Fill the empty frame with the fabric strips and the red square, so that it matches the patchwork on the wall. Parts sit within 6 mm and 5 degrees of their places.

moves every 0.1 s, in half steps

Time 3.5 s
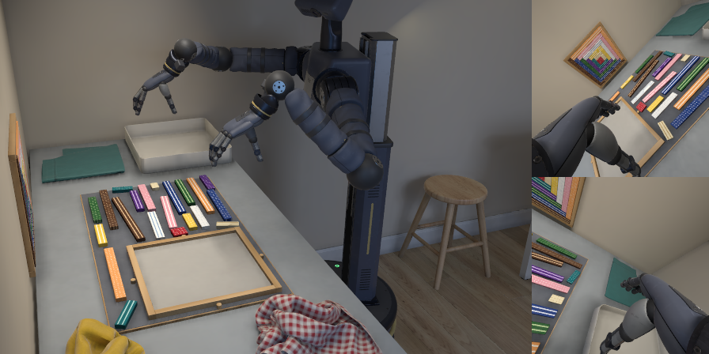C524 R411647706500600500401500488096t515488623i521606624m504606625r487607622l472604602e459621784 L482644598500600500599500512096t515512623i521394624m504394625r487393622l472396602e563649591

hold
hold
Li501500500r500511501l500502501
Li502500500m501500500r500542494l502524507
Li502500500m502500500r502563467l506554496
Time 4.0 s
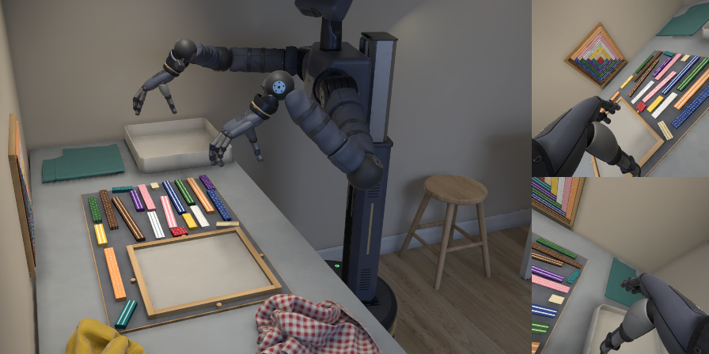C524 R411647706500600500401500488096t515488623i521606624m504606625r487607622l472604602e459621784 L482644598500600500599500512096t515512623i523395624m505394625r487425619l473413608e564649591

Lr503549448l507560468
Ll505536455
Ll501510466
Ll500499485
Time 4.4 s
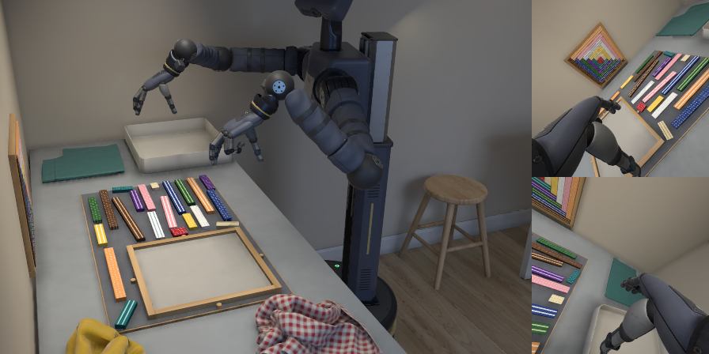C524 R411647706500600500401500488096t515488623i521606624m504606625r487607622l472604602e459621784 L482644598500600500599500512096t515512623i523394624m506394625r490461571l479462564e564649591

Lr500500498l500499496
R500496500 L500496500r500499496l500499497
R500486500e500486500 L500486500e500486500
R500472500e500472500 L500472500r500500498e500472500
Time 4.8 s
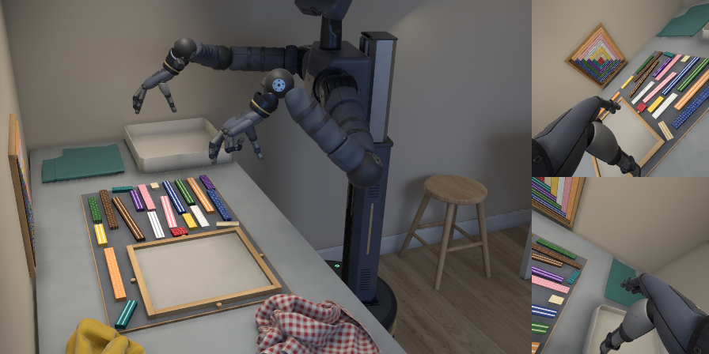C524 R411644706500600500401500488096t515488623i521606624m504606625r487607622l472604602e459619784 L482642598500600500599500512096t515512623i523394624m506394625r490460567l478461560e563648590

R501460501e500462500 L501460501r500500499e500462500
R501452501e500456500 L501452501e499454499
R500448500e500452500 L500448500e499450499
R500450500e500452500 L500450500e499452499
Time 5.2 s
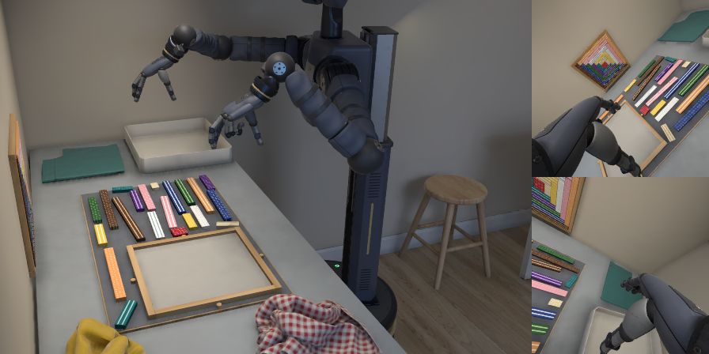C524 R411634706500600500401500488096t515488623i521606624m504606625r487607622l472604602e459610784 L482632598500600500599500512096t515512623i523394624m506394625r490460566l478461559e563638590

R500456500e500456500 L500456500e500456500
R500456500e500456500 L500456500e500456500
R500456500e500456500 L500456500e500456500
R501456501e500456500 L501456501e500458500
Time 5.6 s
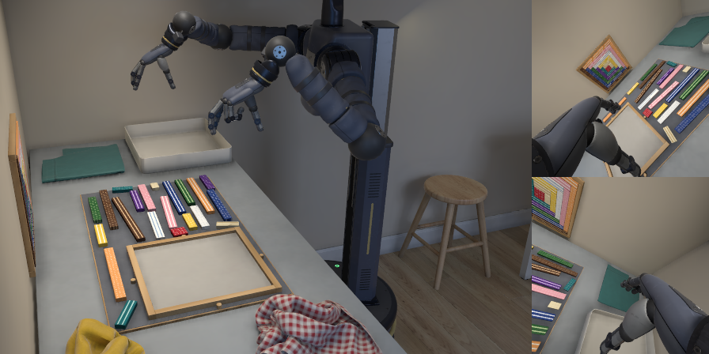C524 R411624706500600500401500488096t515488623i521606624m504606625r487607622l472604602e459600784 L482622598500600500599500512096t515512623i523394624m506394625r490460566l478461559e563629590

R501460501e500458500 L501458501e500458500
R500462500e500460500 L500460500e501460501
R500458500e500458500 L500458500e500458500
R500456500e500458500 L500458500e500458500
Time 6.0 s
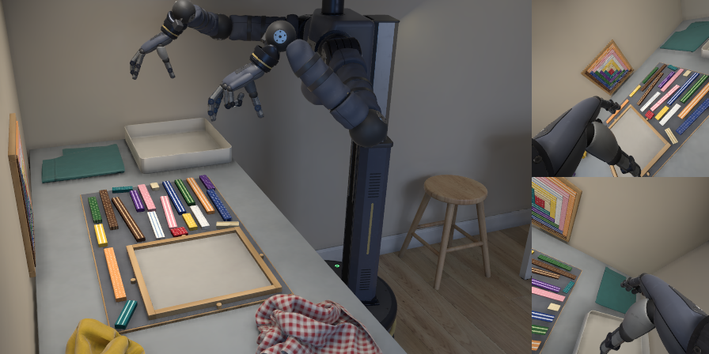C524 R411616706500600500401500488096t515488623i521606624m504606625r487607622l472604602e459591784 L482613598500600500599500512096t515512623i523394624m506394625r490460566l478461559e563620590

R500458500e500458500 L500458500e500458500
R500464500e500462500 L500464500e501464501
R500476500e500470503 L501476501e504474504
R501490501
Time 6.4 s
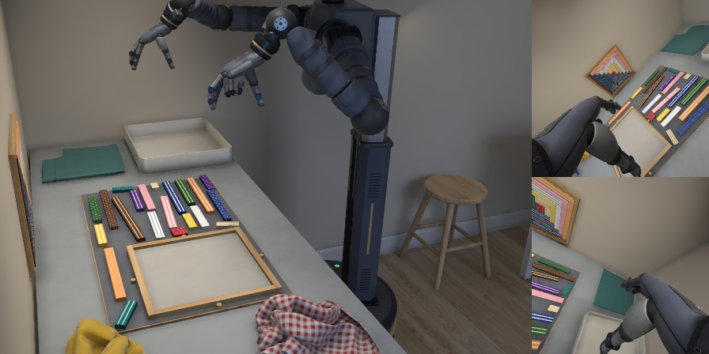C524 R411609706500600500401500488096t515488623i521606624m504606625r487607622l472604602e459583784 L482607598500600500599500512096t515512623i523394624m506394625r490460566l478461559e563612590

L499496501
hold
hold
hold
R500498500
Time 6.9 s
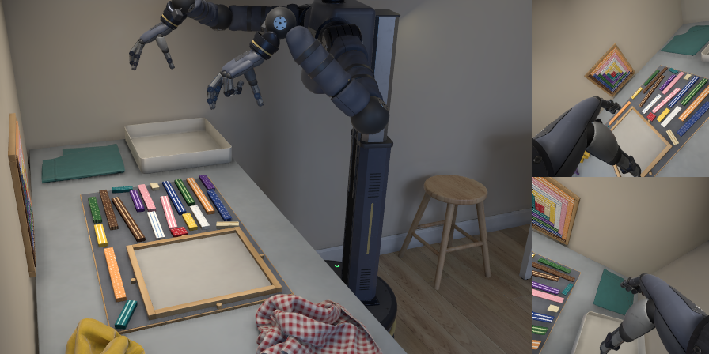C524 R411609706500600500401500488096t515488623i521606624m504606625r487607622l472604602e459583784 L482607598500600500599500512096t515512623i523394624m506394625r490460566l478461559e564612590

R500498500 B500500503
B500500509
L501500499 B500500516
B500500523
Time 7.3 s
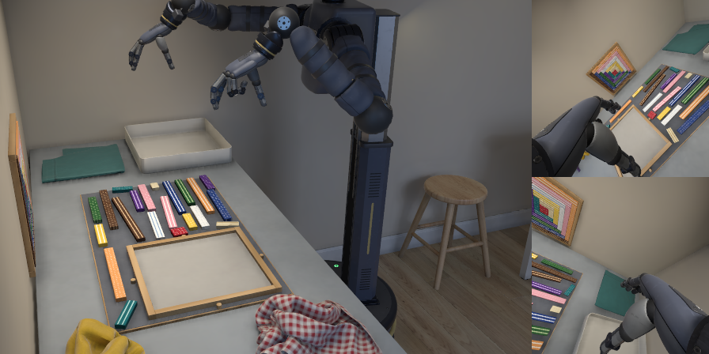C524 R412609703500600500401500486096t515488623i521606624m504606625r487607622l472604602e458583781 L485606596500600500599500514096t515512623i523394624m506394625r490460566l478461559e567612590

B500500529
R501498499 B500500536
L501500499 B500500542
R501500499 B500500548
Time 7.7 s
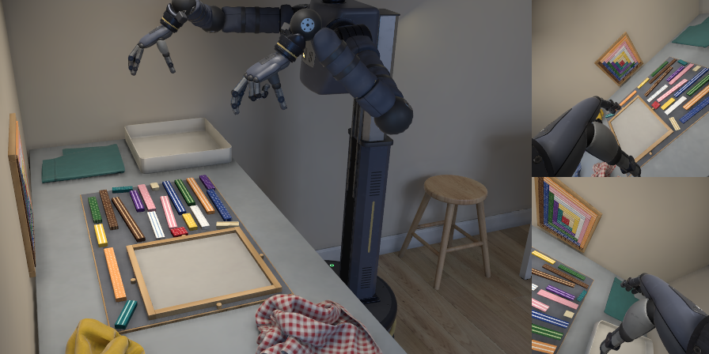C524 R415609687500600500403500476096t515488623i521606624m504606625r487607622l472604602e453583770 L498607588500600500597500524096t515512623i523394624m506394625r490460566l478461559e581612591

B500500553
L503500500 B500500559
R501498499 B500500564
R501498499 B500500568
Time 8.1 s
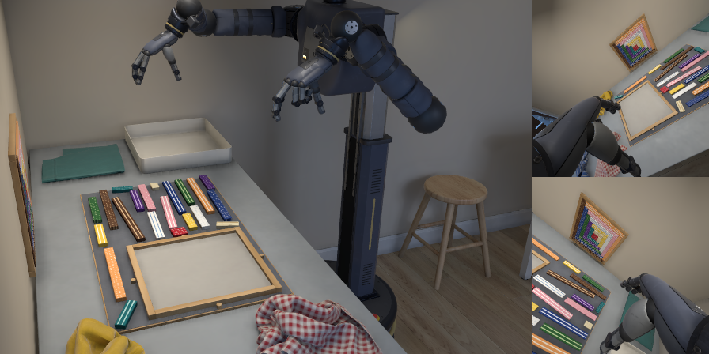C524 R424609662500600500408500460096t515488623i521606624m504606625r487607622l472604602e447583750 L523607579500600500591500540096t515512623i523394624m506394625r490460566l478461559e603612596

R501498499 B500500572
B500500576
B500500579
L503498500 B500500581
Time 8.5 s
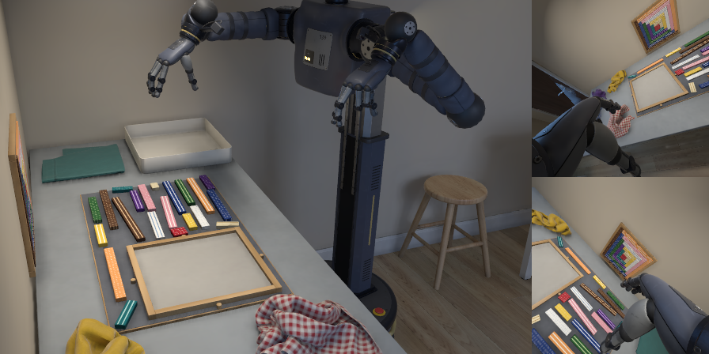C524 R442609631500600500420500440096t515488623i521606624m504606625r487607622l472604602e444583723 L557607573500600500580500560096t515512623i523394624m506394625r490460566l478461559e631612608

B500500583
B500500585
B500500586
B500500587
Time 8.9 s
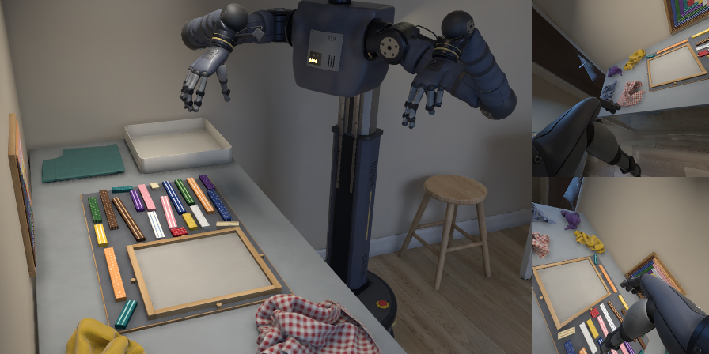C524 R469609604500600500437500422096t515488623i521606624m504606625r487607622l472604602e449583693 L595607576500600500563500578096t515512623i523394624m506394625r490460566l478461559e658612627

B500500587
R501500501 B500500586
B500500585
B500500583
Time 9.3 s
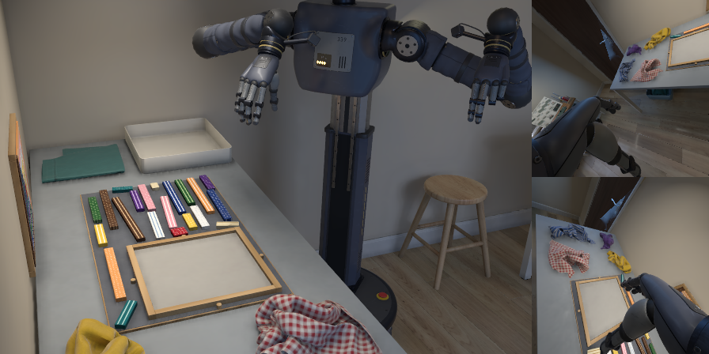C524 R503609583500600500459500409096t515488623i521606624m504606625r487607622l472604602e461583664 L632607588500600500541500591096t515512623i523394624m506394625r490460566l478461559e680612654

B500500581
B500500578
B500500575
B500500571
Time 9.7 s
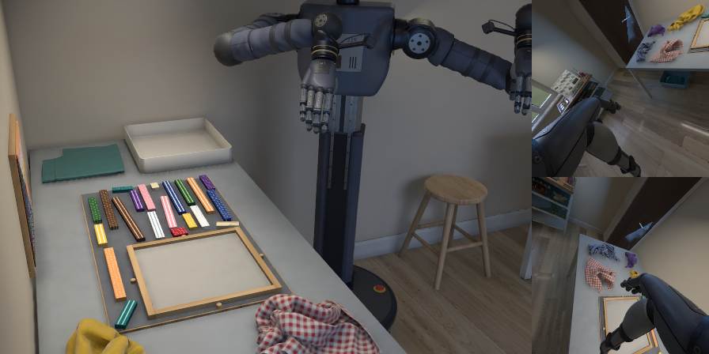C524 R538609573500600500481500402096t515488623i521606624m504606625r487607622l472604602e478583642 L662607607500600500519500598096t515512623i523394624m506394625r490460566l478461559e694612683

B500500567
L497500500 B500500562
R497498500 B500500556
B500500551
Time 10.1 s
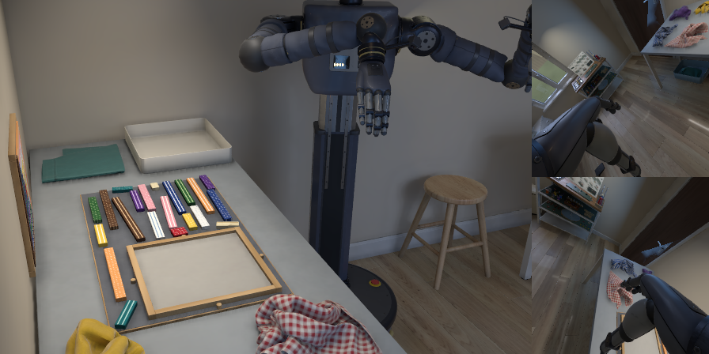C524 R567609570500600500500500400096t515488623i521606624m504606625r487607622l472604602e495583627 L683607627500600500500500600096t515512623i523394624m506394625r490460566l478461559e699612707

B500500546
R497500500 B500500540
L499498499 B500500533
B500500526
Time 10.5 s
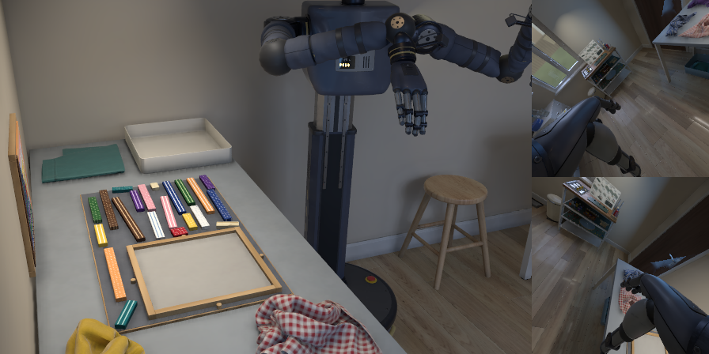C524 R586609571500600500512500401096t515488623i521606624m504606625r487607622l472604602e508583619 L694607642500600500488500599096t515512623i523394624m506394625r490460566l478461559e701612724

R497500500 B500500520
B500500513
R496500498 L496500498 B500500507
R497500500 B504500502
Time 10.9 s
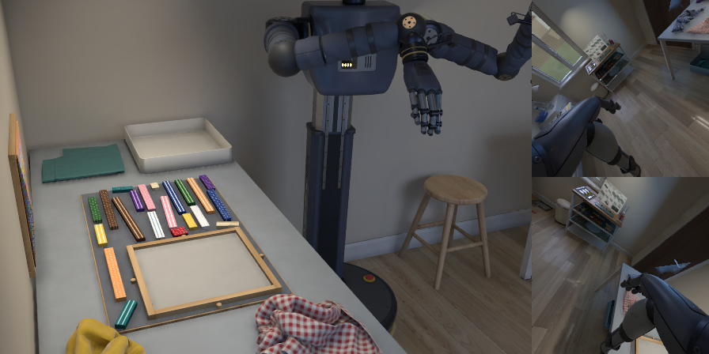C524 R592609572500600500516500401096t515488623i521606624m504606625r487607622l472604602e512583617 L697607648500600500484500599096t515512623i523394624m506394625r490460566l478461559e701612730

B514500500
B528500499
L502502490 B540500499
B550500499
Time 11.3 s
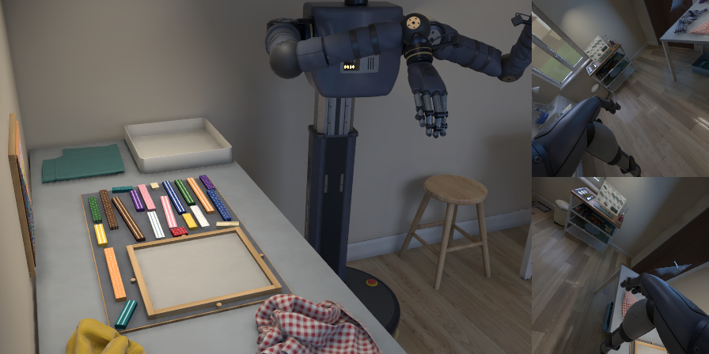C524 R594608563500600499516499401096t515488623i521606624m504606625r487607622l472604602e514583606 L698606638500600500484500599096t515512623i523394624m506394625r490460566l478461559e702612719

B558500499
B563500499
B564500500
B562500500
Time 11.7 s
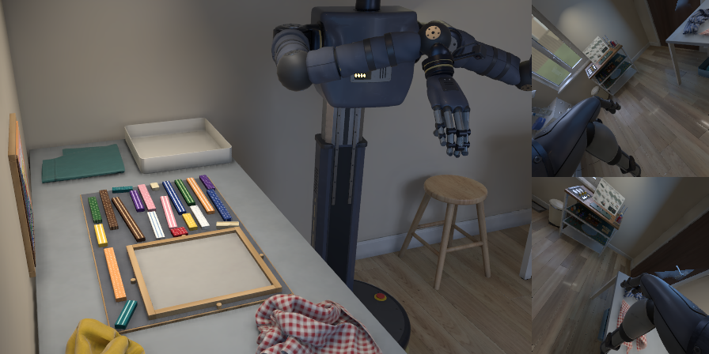C524 R598609536500600500516500401096t515488623i521606624m504606625r487607622l472604602e518583581 L703607611500600500484500599096t515512623i523394624m506394625r490460566l478461559e707612693

B558500500
B551500500
R498498504 B541500500
B529500500
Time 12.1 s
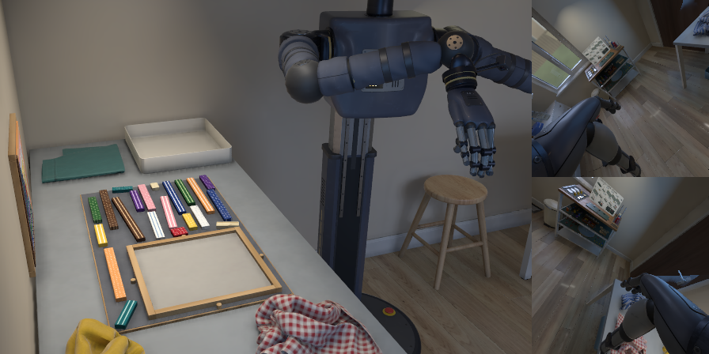C524 R601610514500600500516500401096t515488623i521606624m504606625r487607622l472604602e521583559 L706607589500600501484499599096t515512623i523394624m506394625r490460566l478461559e710612672

B516500500
B505500499
B500500495
B499500490
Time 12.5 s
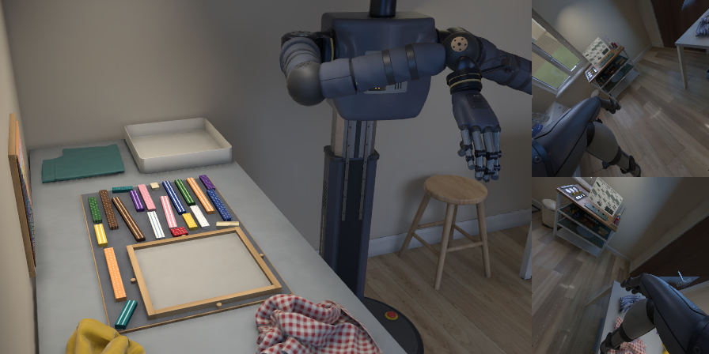C524 R601609511500600500516500401096t515488623i521606624m504606625r487607622l472604602e522583555 L706607585500600500484500599096t515512623i523394624m506394625r490460566l478461559e711612667

B499500485
B500500480
B500500474
R497500500 L499500499 B500500469
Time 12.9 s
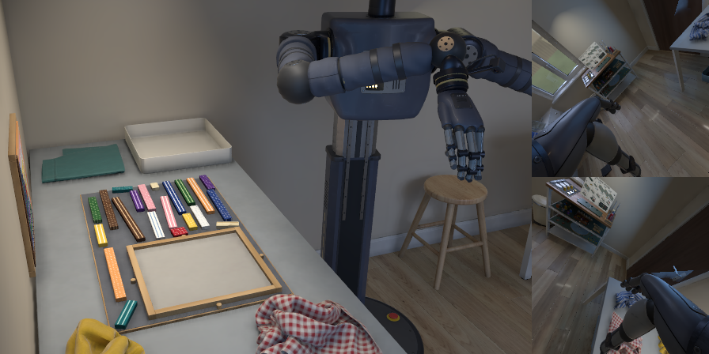C524 R592609509500600500510500400096t515488623i521606624m504606625r487607622l472604602e515583559 L702607578500600500490500599096t515512623i523394624m506394625r490460566l478461559e711612660

B500500465
R497498503 B500500460
B500500456
L499500499 B500500451
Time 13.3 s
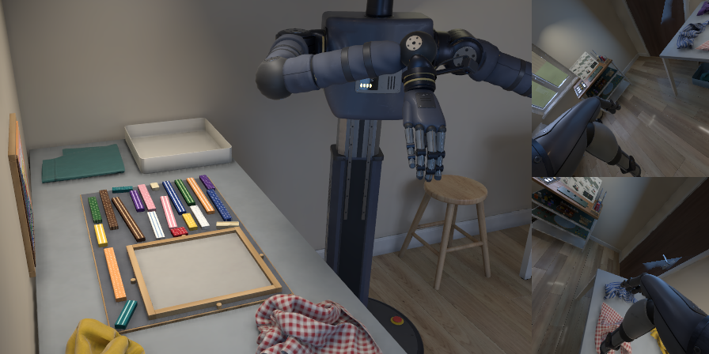C524 R574609509500600500498500400096t515488623i521606624m504606625r487607622l472604602e503583566 L691607564500600500502500600096t515512623i523394624m506394625r490460566l478461559e709612644

B500500447
R497500500 L497498500 B500500443
B500500439
B500500435
